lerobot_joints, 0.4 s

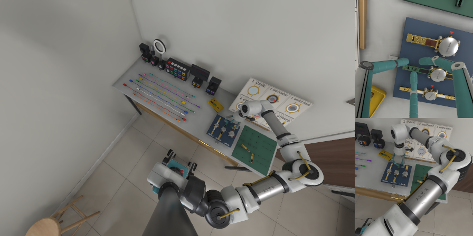R joints 112 43 -113 86 -78 78 60, 605 -198 46, 1 0 -100, -94 35 -1, 25, tips 0 -19 200, 16 9 200, -17 9 199. Torso joints 254. Base. Camera 137 20 951, 31 18 -93, 49 -87 -1
{"j1.pos": 112.2, "j2.pos": 43.2, "j3.pos": -113.2, "j4.pos": 86.1, "j5.pos": -78.5, "j6.pos": 77.7, "j7.pos": 60.3, "grip.pos": 14, "thumb_x.pos": 0.0, "thumb_y.pos": -19.0, "thumb_z.pos": 199.8, "index_x.pos": 16.3, "index_y.pos": 9.5, "index_z.pos": 199.7, "middle_x.pos": -16.6, "middle_y.pos": 9.3, "middle_z.pos": 199.3, "t1.pos": 253.7, "forward.pos": 0.0, "left.pos": 0.0, "turn_left.pos": 0.0}

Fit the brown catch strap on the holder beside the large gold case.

{"j1.pos": 117.6, "j2.pos": 62.0, "j3.pos": -116.9, "j4.pos": 98.1, "j5.pos": -82.1, "j6.pos": 80.1, "j7.pos": 53.0, "grip.pos": 14, "thumb_x.pos": 0.0, "thumb_y.pos": -18.8, "thumb_z.pos": 199.8, "index_x.pos": 16.4, "index_y.pos": 9.4, "index_z.pos": 200.0, "middle_x.pos": -16.5, "middle_y.pos": 9.2, "middle_z.pos": 199.2, "t1.pos": 251.7, "forward.pos": -0.1, "left.pos": 0.1, "turn_left.pos": 0.0}
